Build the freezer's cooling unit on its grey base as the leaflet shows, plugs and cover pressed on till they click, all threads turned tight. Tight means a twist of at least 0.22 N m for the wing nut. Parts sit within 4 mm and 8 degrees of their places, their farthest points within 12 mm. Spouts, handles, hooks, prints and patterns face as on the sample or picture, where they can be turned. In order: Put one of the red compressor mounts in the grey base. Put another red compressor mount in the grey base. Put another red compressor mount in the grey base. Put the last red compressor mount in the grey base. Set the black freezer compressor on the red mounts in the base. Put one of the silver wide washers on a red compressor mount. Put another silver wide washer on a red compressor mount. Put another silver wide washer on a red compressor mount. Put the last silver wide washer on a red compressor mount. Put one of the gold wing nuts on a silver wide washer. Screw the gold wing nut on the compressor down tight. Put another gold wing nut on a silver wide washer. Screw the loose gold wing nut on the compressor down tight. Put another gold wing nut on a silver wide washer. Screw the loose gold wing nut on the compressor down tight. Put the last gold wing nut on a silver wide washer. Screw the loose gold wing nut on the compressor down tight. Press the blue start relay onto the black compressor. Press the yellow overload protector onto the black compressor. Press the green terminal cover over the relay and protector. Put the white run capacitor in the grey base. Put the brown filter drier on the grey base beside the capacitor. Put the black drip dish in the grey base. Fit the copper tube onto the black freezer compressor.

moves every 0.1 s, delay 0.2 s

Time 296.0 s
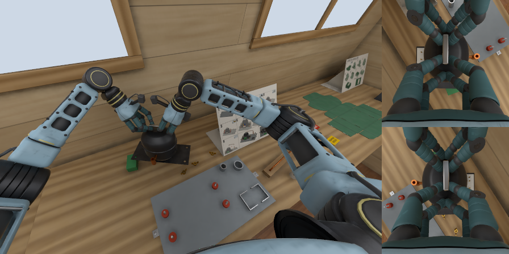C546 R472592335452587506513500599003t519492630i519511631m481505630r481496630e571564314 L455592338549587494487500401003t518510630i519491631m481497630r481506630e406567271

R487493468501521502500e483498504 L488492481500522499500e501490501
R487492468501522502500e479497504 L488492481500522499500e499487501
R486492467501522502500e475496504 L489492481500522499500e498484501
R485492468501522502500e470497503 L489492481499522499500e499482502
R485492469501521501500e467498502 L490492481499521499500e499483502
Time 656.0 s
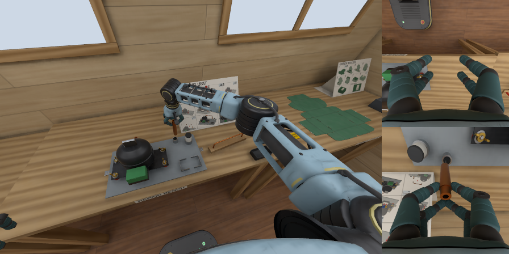C546 R475615374491596525405499469016t519484630i519516631m481506627r481495627e545558317 L385592253500600499404500473050t518533631i519467631m481467631r481533631e386542176

hold
hold
hold
hold
R500498498
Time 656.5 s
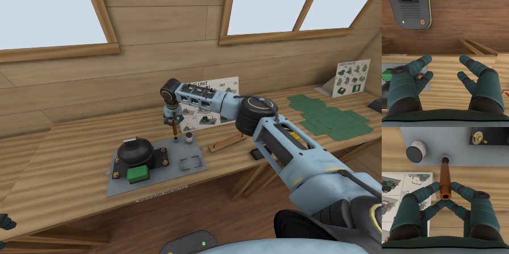C546 R476615374491596526405499469016t519484630i519516631m481506627r481495627e545558318 L386592253500600499404500473050t518533631i519467631m481467631r481533631e387542177

R501499499
R502505499
R502514499
R502519498
R501519498
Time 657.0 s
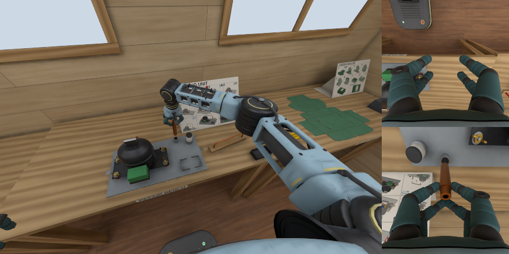C546 R476615374491596526405499469016t519484630i519516631m481506627r481495627e545558318 L386592253500600500404500473050t518533631i519467631m481467631r481533631e387542177

R501513498
hold
hold
hold
hold
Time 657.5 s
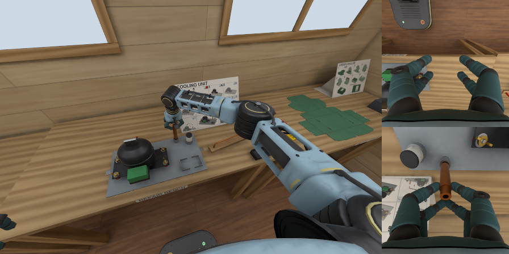C546 R476622373491596526405499469016t519484630i519516631m481506627r481495627e545562318 L386592253500600500404500473050t518533631i519467631m481467631r481533631e387542177

hold
hold
hold
hold
hold
hold
R502500500
R503500500
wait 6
R501499498
R500499498500500501500
R500500498
R501501498
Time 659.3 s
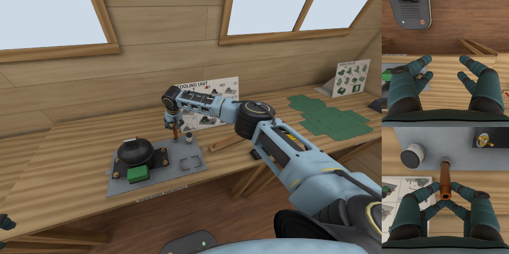C546 R476622374491596526405499469016t519484630i519516631m481506627r481495627e545562318 L386592253500600500404500473050t518533631i519467631m481467631r481533631e387542177

R501501498500500501500
R502502499
R501503499
R502504499
R501505499
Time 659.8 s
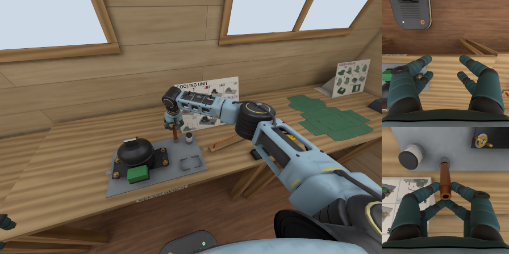C546 R476623373490596526405498469016t519484630i519516631m481506627r481495627e546562318 L386592253500600500404500473050t518533631i519467631m481467631r481533631e387542177

R501505499
R501505499
R501505499
R502506499
R502506499
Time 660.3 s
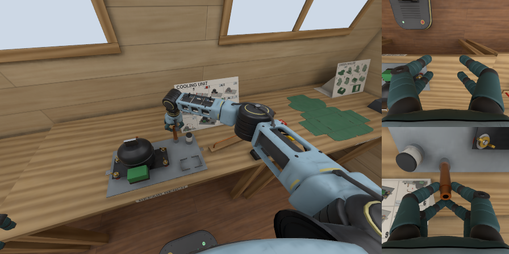C546 R476625373490596526405498469016t519484630i519516631m481506627r481495627e545563317 L386592253500600500404500473050t518533631i519467631m481467631r481533631e387542177

R502506499
R502506499
R501506499
R501506499
R501505500
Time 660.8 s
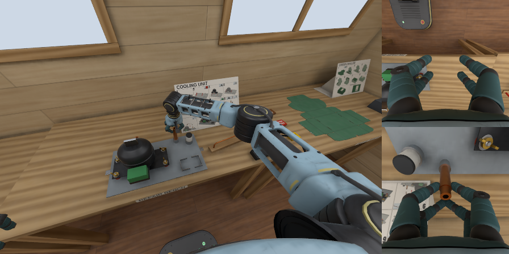C546 R476628373490596526405498469016t519484630i519516631m481506627r481495627e545565317 L386592253500600500404500473050t518533631i519467631m481467631r481533631e387542177

R502505500
R501504499
R501504499
hold
hold
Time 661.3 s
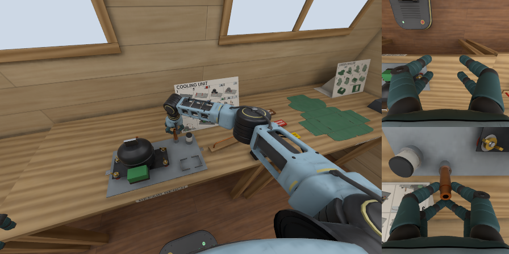C546 R476630373490596526405498469016t519484630i519516631m481506627r481495627e545566317 L386592253500600500404500473050t518533631i519467631m481467631r481533631e387542177

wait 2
Rt500508498i500486495m500493497r500507497
R502500499t501500500i500501500m500499500r500499500
Rt500498500i500502500m500502500r500498500
R502498499t500496500i500504500m500504500r500496500
R501490499t500493500i500506500m500510501r500490501
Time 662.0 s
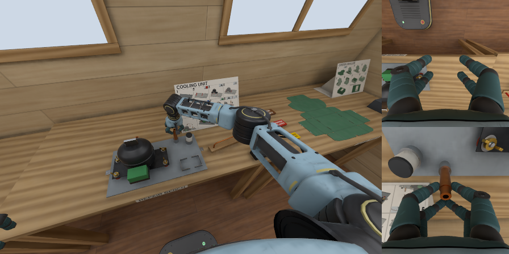C546 R476631374490596526405498469019t519483631i519518631m481507628r481493628e544566317 L385592254500600500404500473050t518533631i519467631m481467631r481533631e387542177

R502480499t500498500i500501500m500507502r500493502
R508466498500502500500t500488500i500512500m500518503r500482503
R518459496499506500500t500478500i500522500m500528502r500472502e520480505
R539468491498514499500m500527502r500473502e536482505
R560483487496522499500r500481500
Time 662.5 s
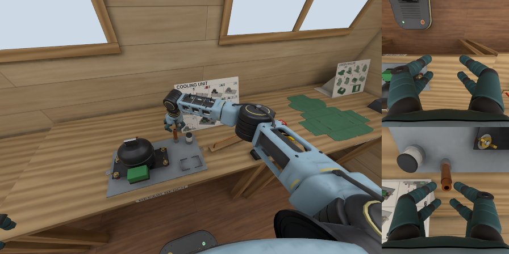C546 R477623373490596526404498471036t519473631i519526631m481520630r481480630e546564317 L386592253500600500404500473050t518533631i519467631m481467631r481533631e387542177

R576497484495528499500
R582504483494530499500m500504500
R583507483494531500500
R582508483493531500500
R582508483493531500500e558498477
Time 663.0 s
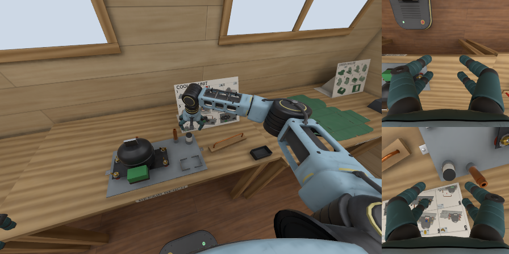C546 R503618368499597523400498504071t519456631i519543631m481543631r481457631e567560317 L385592253500600500404500473050t518533631i519467631m481467631r481533631e387542177

R583509483493530501500e554498474
R583508483494530501500e553496469
R583508483494530502500e550497465
R583508482495531502500e546494463
R583509483495531502500
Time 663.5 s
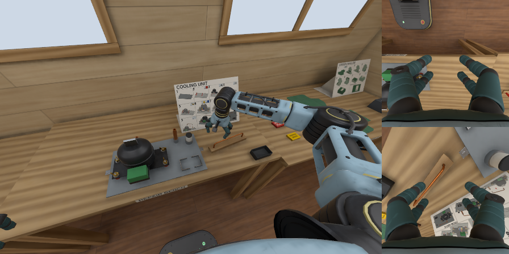C546 R541622360505599512414498551071t519456631i519544631m481543631r481456631e597559304 L385592253500600500404500473050t518533631i519467631m481467631r481533631e387542177

R582509482495531503500
R581509483495530503500
R579510483496529503500
R576512484497528503500
R566515486498524503500
